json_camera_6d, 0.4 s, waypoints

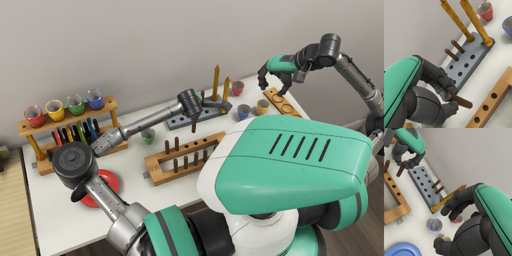R 236 -115 1074, -2 60 80, -78 -51 36, 36, tips 15 22 124, 24 72 125, 7 72 125, -10 40 66, -22 39 59. L 7 -31 1194, -3 60 80, -3 80 -60, 5, tips 15 -36 124, 24 -58 125, 6 -55 125, -10 -43 56, -22 -42 51. Base. Camera 1946, 2 -60 -80
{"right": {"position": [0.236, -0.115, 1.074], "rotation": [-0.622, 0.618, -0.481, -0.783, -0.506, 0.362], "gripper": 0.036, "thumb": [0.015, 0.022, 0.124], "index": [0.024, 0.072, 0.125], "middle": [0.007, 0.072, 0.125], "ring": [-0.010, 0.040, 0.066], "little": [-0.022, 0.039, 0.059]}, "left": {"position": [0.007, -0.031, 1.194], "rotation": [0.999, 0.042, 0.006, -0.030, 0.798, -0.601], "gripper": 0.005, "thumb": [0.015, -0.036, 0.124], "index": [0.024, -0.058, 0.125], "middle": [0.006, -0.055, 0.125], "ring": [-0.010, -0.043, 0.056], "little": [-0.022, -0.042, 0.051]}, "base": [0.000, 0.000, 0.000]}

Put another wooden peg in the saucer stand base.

{"right": {"position": [0.236, -0.115, 1.074], "rotation": [-0.623, 0.618, -0.480, -0.782, -0.507, 0.363], "gripper": 0.036, "thumb": [0.015, 0.022, 0.124], "index": [0.024, 0.072, 0.125], "middle": [0.007, 0.073, 0.125], "ring": [-0.010, 0.040, 0.066], "little": [-0.022, 0.039, 0.059]}, "left": {"position": [-0.018, 0.008, 1.227], "rotation": [0.994, 0.098, -0.055, -0.111, 0.785, -0.610], "gripper": 0.000, "thumb": [0.016, -0.045, 0.121], "index": [0.023, -0.052, 0.123], "middle": [0.006, -0.052, 0.124], "ring": [-0.010, -0.043, 0.056], "little": [-0.021, -0.042, 0.051]}, "base": [0.000, 0.000, 0.000]}
